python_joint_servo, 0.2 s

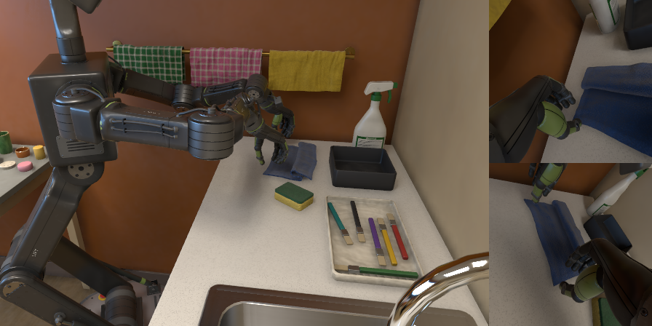R joints 90 38 -97 104 54 -64 66, 543 -107 965, 1 1 -100, 98 19 1, 28, tips 15 25 124, 21 68 125, 4 69 125, -13 69 121, -28 71 109. L joints 65 6 -51 66 18 -87 54, 658 64 964, 2 2 -100, -97 -25 -3, 28, tips 15 -25 124, 21 -68 125, 4 -69 125, -12 -69 121, -27 -71 109. Torso joints 442. Base. Camera 176 -1070 1483, 25 85 -46, 96 -28 0
right.servo_j([1.567, 0.666, -1.697, 1.820, 0.936, -1.109, 1.148])
right.gripper.move(0.028)
right.move_thumb(0.015, 0.025, 0.124)
right.move_index(0.021, 0.068, 0.125)
right.move_middle(0.004, 0.069, 0.125)
right.move_ring(-0.013, 0.069, 0.121)
right.move_little(-0.028, 0.071, 0.109)
left.servo_j([1.136, 0.100, -0.891, 1.143, 0.309, -1.520, 0.945])
left.gripper.move(0.028)
left.move_thumb(0.015, -0.025, 0.124)
left.move_index(0.021, -0.068, 0.125)
left.move_middle(0.004, -0.069, 0.125)
left.move_ring(-0.012, -0.069, 0.121)
left.move_little(-0.027, -0.071, 0.109)
torso.move(0.442)
base.move(0.000, 0.000, 0.000)

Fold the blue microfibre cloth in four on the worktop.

right.servo_j([1.565, 0.670, -1.714, 1.835, 0.951, -1.084, 1.122])
left.servo_j([1.118, 0.107, -0.885, 1.159, 0.299, -1.553, 0.988])
torso.move(0.440)
